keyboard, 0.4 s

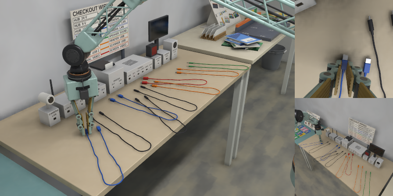R -262 742 1127, 0 100 0, 92 0 38, 12. Base. Camera 1567, 0 47 88, 100 1 0

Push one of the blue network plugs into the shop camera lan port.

> a23 r20 w9 q7 x12
